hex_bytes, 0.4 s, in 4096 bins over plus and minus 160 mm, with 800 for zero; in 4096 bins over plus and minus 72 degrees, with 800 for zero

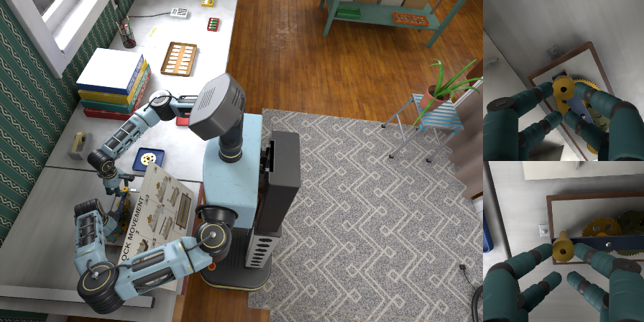R -439 1073 507, 0 100 0, -11 0 -99, 20, tips 19 -18 130, 19 18 131, -19 12 129, -19 -10 128. L -426 1074 318, 0 100 -1, -83 0 56, 19, tips 19 18 131, 19 -17 131, -19 -9 128, -19 8 128. Base. Camera 1166, 6 85 53, 100 -7 0

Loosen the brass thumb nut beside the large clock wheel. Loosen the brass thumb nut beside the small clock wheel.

84589F80680A7FA26DF648008207F28007C07E48007D27EC80082B7EE8598B280180A7F5268F857FF7ED7F480081D7F180081E7FE8007E67FE800800800
